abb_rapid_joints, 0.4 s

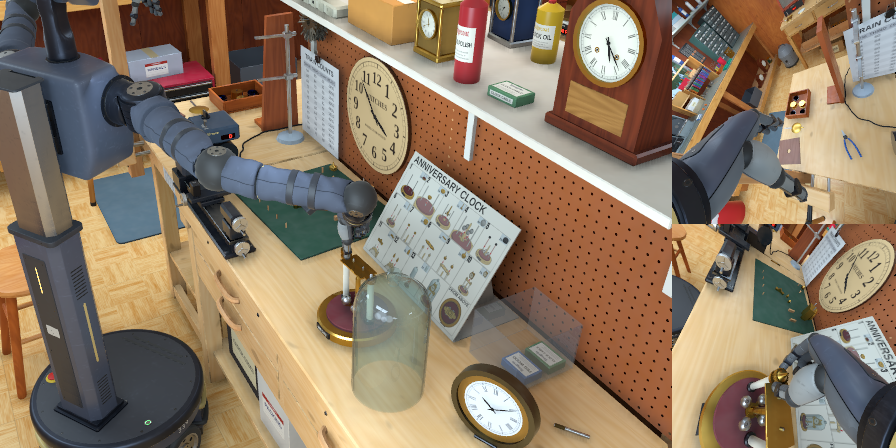R joints 100 117 -99 42 122 -97 -106, 85 -764 177, 0 0 -100, 84 54 0, 10, tips 15 29 124, 16 63 125, 6 44 71, -10 40 63, -21 39 57. L joints 108 43 -71 102 78 -99 56, 540 175 457, 0 0 -100, -100 0 0, 96, tips 15 12 123, 21 -106 124, 4 -106 125, -13 -107 122, -28 -104 102. Torso joints 719. Base. Camera -1114 -1381 1111, 74 40 -54, 48 -88 0
T_ROB_R: MoveAbsJ [100.3,116.7,-99.3,41.8,122.3,-97.3,-105.8], vmax, fine, tool0;
T_ROB_R: g_MoveTo 9.6;
T_ROB_R: Set_thumb [15.0,28.9,124.2];
T_ROB_R: Set_index [15.7,62.8,124.8];
T_ROB_R: Set_middle [6.5,44.1,71.3];
T_ROB_R: Set_ring [-9.9,40.0,62.9];
T_ROB_R: Set_little [-20.9,39.3,56.7];
T_ROB_L: MoveAbsJ [108.1,42.6,-70.9,101.9,77.6,-98.6,56.0], vmax, fine, tool0;
T_ROB_L: g_MoveTo 96.0;
T_ROB_L: Set_thumb [15.1,12.0,123.1];
T_ROB_L: Set_index [21.1,-105.6,124.2];
T_ROB_L: Set_middle [4.0,-106.2,125.3];
T_ROB_L: Set_ring [-12.5,-106.9,121.5];
T_ROB_L: Set_little [-28.1,-104.4,102.2];
Set_torso [719.0];
Set_base [0.0,0.0,0.0];

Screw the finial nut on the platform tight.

T_ROB_R: MoveAbsJ [95.7,133.7,-97.7,70.5,119.2,-64.7,-61.4], vmax, fine, tool0;
T_ROB_R: g_MoveTo 0.0;
T_ROB_R: Set_thumb [16.3,42.4,120.3];
T_ROB_R: Set_index [17.3,51.0,121.0];
T_ROB_R: Set_middle [6.5,44.1,67.3];
T_ROB_R: Set_ring [-9.9,40.1,59.0];
T_ROB_R: Set_little [-20.9,39.8,53.9];
T_ROB_L: MoveAbsJ [107.8,42.6,-71.0,102.0,77.4,-98.3,56.1], vmax, fine, tool0;
Set_torso [721.5];
